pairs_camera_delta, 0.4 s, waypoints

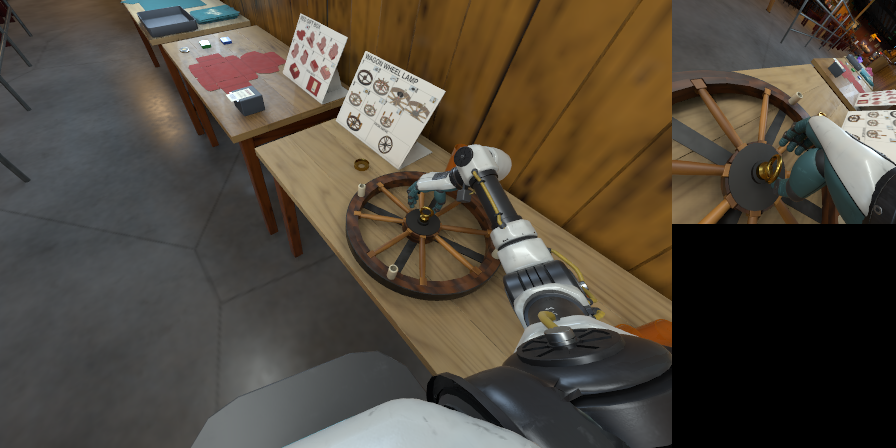R 258 -50 814, 0 62 79, -84 -42 33, 46, tips 10 16 124, 22 77 125, 4 77 125, -13 78 122, -27 80 109. Base. Camera 1503, 0 -62 -78

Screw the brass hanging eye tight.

position x=-14 y=+13 z=-10 rotation rx=-0.2 ry=-0.7 rz=-0.7 grip=+3 thumb thumb_x=+7 thumb_y=-2 thumb_z=+1 index index_x=+0 index_y=+1 index_z=+0 ring ring_x=+0 ring_y=+0 ring_z=+0 little little_x=+0 little_y=+0 little_z=+0 | base forward=+0 left=+0 turn_left=+0.0
